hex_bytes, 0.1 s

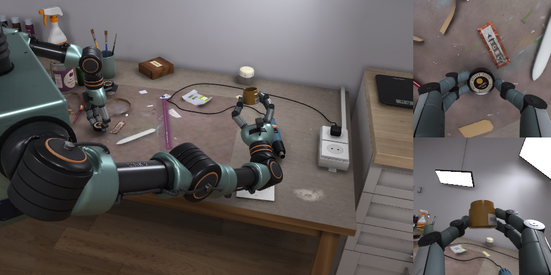R 151 641 1105, -13 -44 89, 98 -17 6, 36, tips 0 -27 145, 12 27 147, -12 26 147. L -331 838 1252, 1 100 0, 65 -1 -76, 39, tips 0 28 145, 12 -28 146, -12 -27 146. Camera 1627, 2 57 82, 100 -4 0

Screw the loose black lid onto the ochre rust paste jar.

800800800800800800D428008008008008008008008008008BA8A07857958417EDCF5800800800800800800800800800
